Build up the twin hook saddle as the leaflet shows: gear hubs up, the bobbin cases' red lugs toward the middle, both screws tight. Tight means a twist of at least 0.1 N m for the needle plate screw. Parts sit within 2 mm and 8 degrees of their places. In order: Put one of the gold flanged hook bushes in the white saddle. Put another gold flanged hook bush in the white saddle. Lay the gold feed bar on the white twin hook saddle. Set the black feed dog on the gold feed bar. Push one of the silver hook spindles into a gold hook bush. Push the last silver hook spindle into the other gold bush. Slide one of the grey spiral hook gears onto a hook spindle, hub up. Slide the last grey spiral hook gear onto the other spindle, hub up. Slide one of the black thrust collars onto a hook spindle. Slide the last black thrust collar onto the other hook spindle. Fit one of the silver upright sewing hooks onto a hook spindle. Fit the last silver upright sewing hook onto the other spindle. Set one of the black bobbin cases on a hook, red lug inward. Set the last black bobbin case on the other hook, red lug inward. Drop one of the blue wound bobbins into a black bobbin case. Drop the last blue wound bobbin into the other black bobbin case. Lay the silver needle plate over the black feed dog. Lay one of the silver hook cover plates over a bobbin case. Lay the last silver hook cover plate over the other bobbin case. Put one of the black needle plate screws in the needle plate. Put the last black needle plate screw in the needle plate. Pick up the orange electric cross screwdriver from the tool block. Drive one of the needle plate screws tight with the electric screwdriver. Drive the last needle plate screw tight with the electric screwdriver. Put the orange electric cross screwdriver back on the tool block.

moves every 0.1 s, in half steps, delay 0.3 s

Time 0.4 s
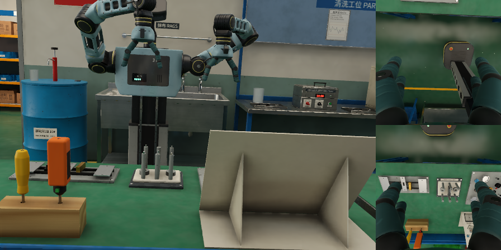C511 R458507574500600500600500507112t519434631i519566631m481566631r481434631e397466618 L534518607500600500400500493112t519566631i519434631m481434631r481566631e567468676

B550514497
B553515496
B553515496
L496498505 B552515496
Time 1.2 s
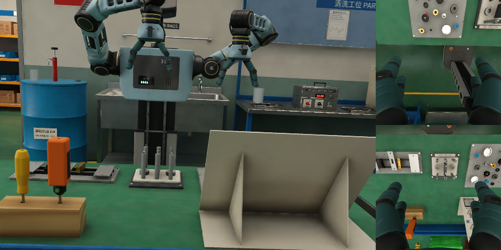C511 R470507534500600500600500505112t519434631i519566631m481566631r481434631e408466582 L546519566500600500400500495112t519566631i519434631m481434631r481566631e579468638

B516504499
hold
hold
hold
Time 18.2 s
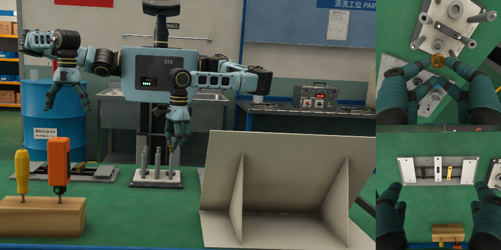C511 R401545539500600500600500504112t519434631i519566631m481566631r481434631e349493595 L494573536500600500453500588019t519516631i519482631m481493630r481505630e564518566

L502560504
L503540502
hold
hold
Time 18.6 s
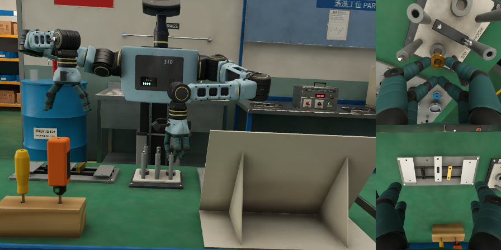C511 R401545539500600500600500504112t519434631i519566631m481566631r481434631e349493595 L494584536500600501453500588019t519516631i519482631m481493630r481505630e564522566

hold
hold
L499502502
L499508502
L499512502
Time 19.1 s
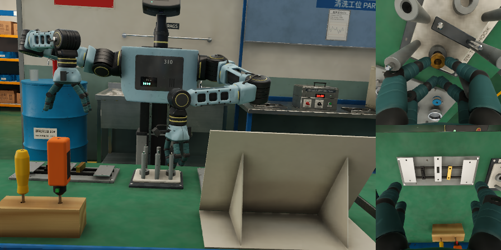C511 R401545539500600500600500504112t519434631i519566631m481566631r481434631e349493595 L494587536500600500453500588019t519516631i519482631m481493630r481505630e564524567

L502512501
hold
hold
hold
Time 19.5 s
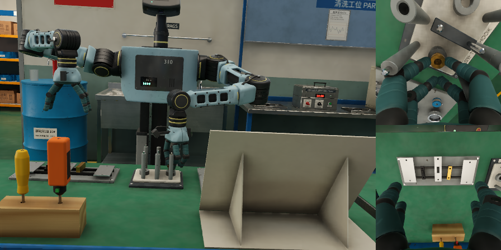C511 R401545539500600500600500504112t519434631i519566631m481566631r481434631e349493595 L494589536500600500453500588019t519516631i519482631m481493630r481505630e563524567

hold
L500506503
L500514503
hold
L502508501
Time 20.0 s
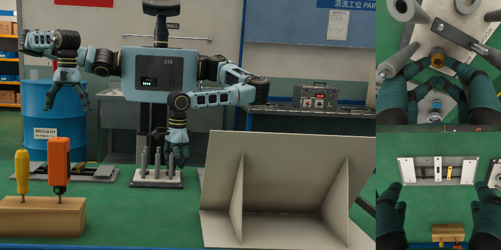C511 R401545539500600500600500504112t519434631i519566631m481566631r481434631e349493595 L494590536500600500453500588019t519516631i519482631m481493630r481505630e563525567

hold
hold
hold
Lt500494498i500510497m500508496r500491496
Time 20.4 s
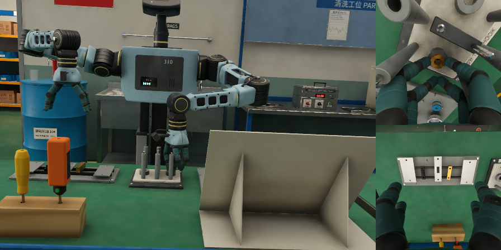C511 R401545539500600500600500504112t519434631i519566631m481566631r481434631e349493595 L494591536500600500453500588019t519516631i519482631m481493630r481505630e563525567

Lt500498499i500503499m500503499r500497499
Lt500501500i500499500m500499500r500501500
Lt500503500i500497500m500497500r500503500
Lt500505500i500495500m500495500r500505500
Lt500508500i500491500m500487500r500515500
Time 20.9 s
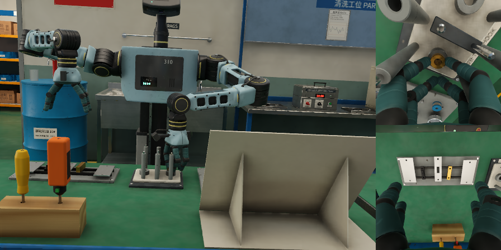C511 R401545539500600500600500504112t519434631i519566631m481566631r481434631e349493595 L494591536500600500453500588020t519517631i519481631m481493631r481505631e563525567

Lt500508500i500491500
Lt500502500i500496500m500490500r500512500
Lt500498500i500503500
Li500506500
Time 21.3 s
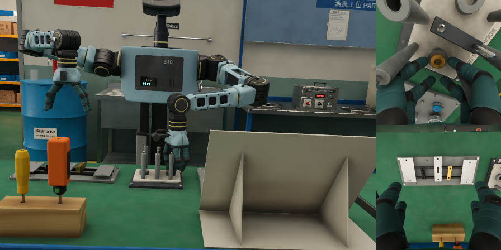C511 R401545539500600500600500504112t519434631i519566631m481566631r481434631e349493595 L494592536500600500453500588033t519523631i519475631m481485631r481514631e563525567

hold
hold
hold
L500474503t500502500i500498500m500498500r500502500
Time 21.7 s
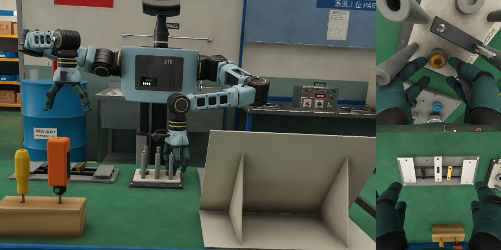C511 R401545539500600500600500504112t519434631i519566631m481566631r481434631e349493595 L494592536500600500453500588031t519523631i519476631m481478631r481522631e563525567

L500446503
L502418501
L503402502500498500500
L513398503500492500500
L529406505500480500500
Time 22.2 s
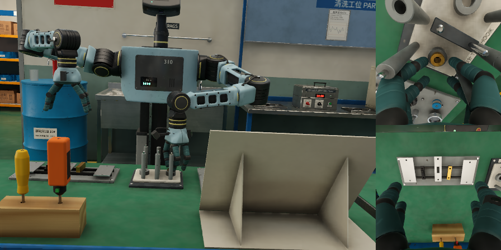C511 R401545539500600500600500504112t519434631i519566631m481566631r481434631e349493595 L494587536500600500453500588033t519524631i519476631m481476631r481524631e564523566

L567438509500456500500
L606474515500430500500
L633506518503412500500
L645524520503404500500
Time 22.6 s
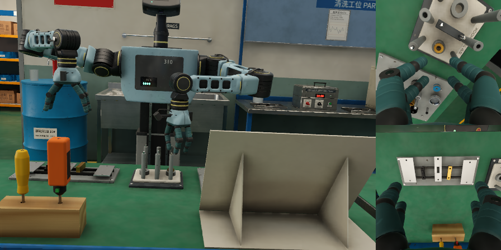C511 R401545539500600500600500504112t519434631i519566631m481566631r481434631e349493595 L495573536500600500450500586034t519525631i519475631m481476631r481524631e566518567

L646532521501402498500
L646536521501400498500
L644536522501402498500
L639538521501404498500
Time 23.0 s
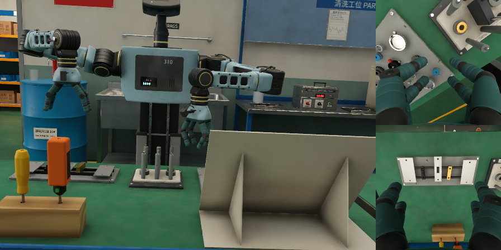C511 R401545539500600500600500504112t519434631i519566631m481566631r481434631e349493595 L517571538499600500414499551034t519525631i519475631m481476631r481524631e583517582

L619542517501420498500
L593548515500438497500
L557554509500462497500
L526556505
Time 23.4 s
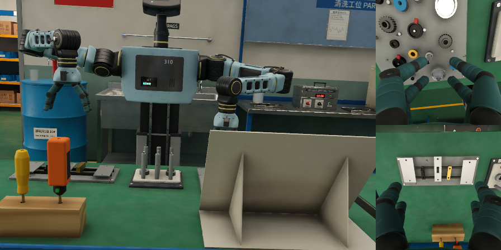C511 R401545539500600500600500504112t519434631i519566631m481566631r481434631e349493595 L537577541499600500400499505034t519525631i519475631m481476631r481524631e591516596

L509542502
hold
hold
hold
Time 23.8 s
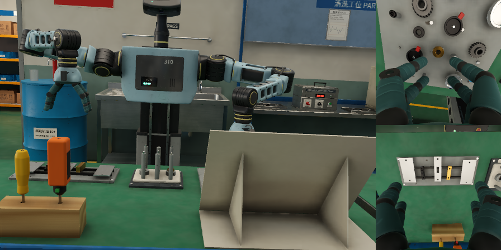C511 R401545539500600500600500504112t519434631i519566631m481566631r481434631e349493595 L550585543500600500403500476034t519525631i519475631m481476631r481524631e594516603

hold
hold
hold
L496498502
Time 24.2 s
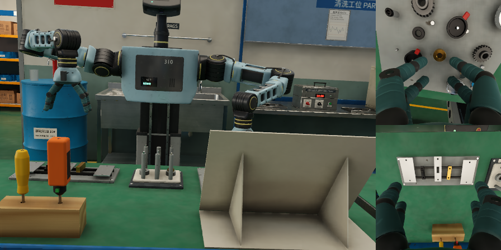C511 R401545539500600500600500504112t519434631i519566631m481566631r481434631e349493595 L550588543500600500403500476034t519525631i519475631m481476631r481524631e594517603

hold
hold
hold
hold
L502516501
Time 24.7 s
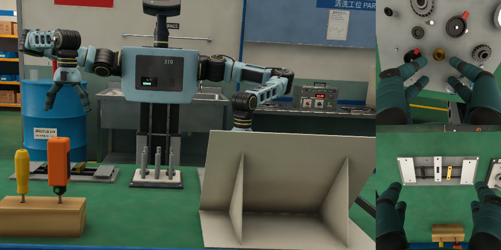C511 R401545539500600500600500504112t519434631i519566631m481566631r481434631e349493595 L549588543500600500403500476034t519525631i519475631m481476631r481524631e594517603

L502532501499500502500
L502542501e496506492
L500536500
L502522501500500500500
L500512503
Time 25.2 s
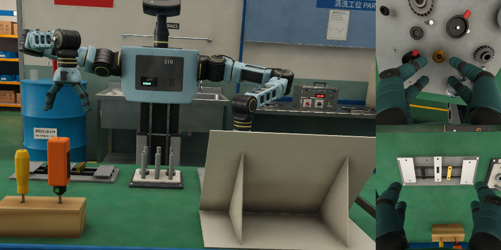C511 R401545539500600500600500504112t519434631i519566631m481566631r481434631e349493595 L549591543500600500403500476034t519525631i519475631m481476631r481524631e594518603

hold
hold
hold
Lt500495500i500504500m500505500r500496500
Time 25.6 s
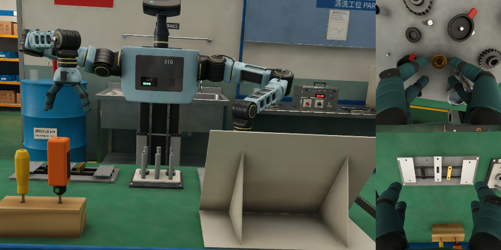C511 R401545539500600500600500504112t519434631i519566631m481566631r481434631e349493595 L550595543500600500403500476034t519525631i519475631m481476631r481524631e594519602

hold
Lt500495500i500504500r500496500
Lt500495500i500504500m500504500r500496500
Lt500495500i500504500m500504500r500496500
Lt500495500i500504500m500504500r500496500
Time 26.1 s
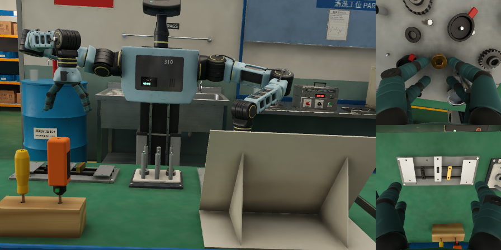C511 R401545539500600500600500504112t519434631i519566631m481566631r481434631e349493595 L550595543500600500403500476027t519521631i519478631m481480631r481521631e594519602

Lt500501500i500499500m500504500r500496500
Lt500501500m500504500r500496500
Lm500504501r500496501
Lm500504500r500496500
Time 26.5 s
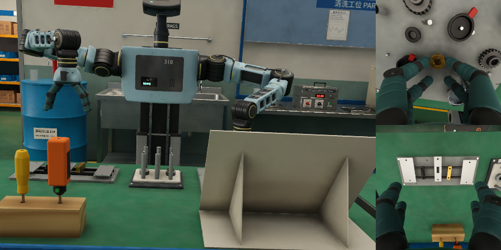C511 R401545539500600500600500504112t519434631i519566631m481566631r481434631e349493595 L550595543500600500403500476021t519517632i519480631m481484631r481517631e594519602

Lm500505500r500496500
Lm500506500r500495500
Lr500495500
Lm500505500r500495500
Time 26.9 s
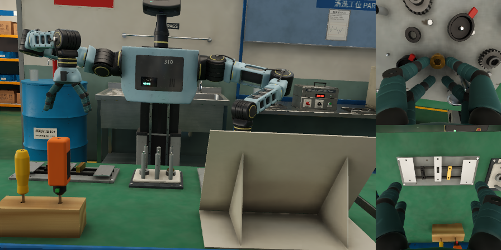C511 R401545539500600500600500504112t519434631i519566631m481566631r481434631e349493595 L550595543500600500403500476023t519518631i519479631m481489631r481512631e594519602

Lm500504500r500495500
Lt500497499i500503500m500503499r500497499
Lt500493498i500508498m500508496r500493496
Lt500490497i500513496m500513493r500488494
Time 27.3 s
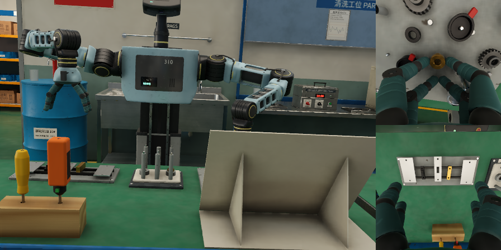C511 R401545539500600500600500504112t519434631i519566631m481566631r481434631e349493595 L550595543500600500403500476023t519518631i519479631m481494632r481508631e594519602

L499496502t500491497i500514495m500513493r500488494
L499490502r500488494
L499480502
L502468501
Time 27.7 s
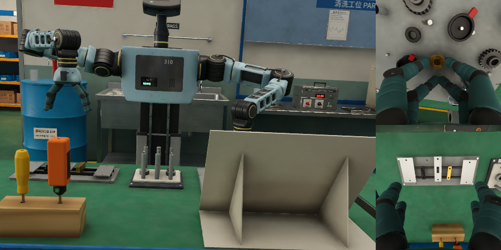C511 R401545539500600500600500504112t519434631i519566631m481566631r481434631e349493595 L550595543500600500403500476019t519515631i519480631m481495631r481507631e594519602

L502460501
L502466501
hold
L499492502
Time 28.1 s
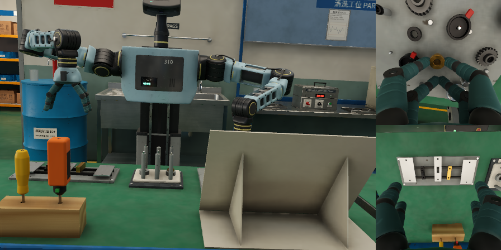C511 R401545539500600500600500504112t519434631i519566631m481566631r481434631e349493595 L550592543500600500403500476019t519515631i519481631m481495631r481506630e594518602

hold
hold
hold
L500474503
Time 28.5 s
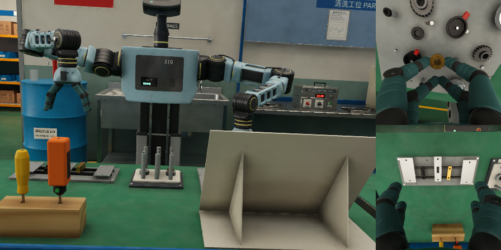C511 R401545539500600500600500504112t519434631i519566631m481566631r481434631e349493595 L550589542500600500403500476019t519515631i519481631m481495631r481506630e594517603

L496450502
L477428500500492500500
L448422498500484500500
L409430492500472500500
L376442489500462500500e456500407
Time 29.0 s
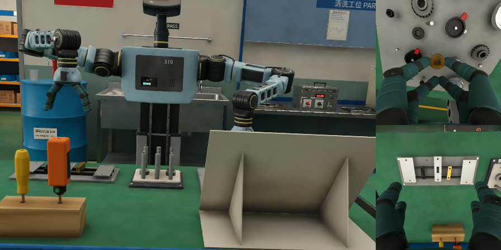C511 R401545539500600500600500504112t519434631i519566631m481566631r481434631e349493595 L550586542500600500403500476019t519515631i519481631m481495631r481506630e594516603

L355452487500456500500
L345456487500454500500
L342458487500452500500
L342462487500452500500
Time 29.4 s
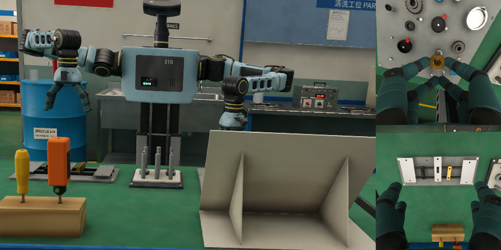C511 R401545539500600500600500504112t519434631i519566631m481566631r481434631e349493595 L534573541500600500408500460019t519515631i519481631m481495631r481506630e589515591

L341472489502450501500
L339482488499450502500
L339488488499450502500
L339492488499450502500
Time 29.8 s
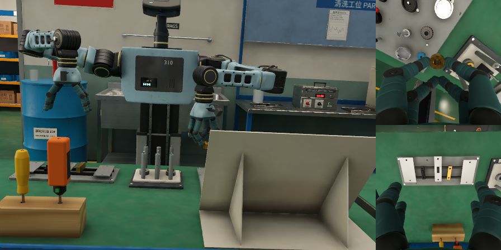C511 R401545539500600500600500504112t519434631i519566631m481566631r481434631e349493595 L512567538501600500420501440019t519515631i519481631m481495631r481506630e578516576

L346494488499452502500
L358498490498456503500
L389508492498466503500
L425516495498476503500
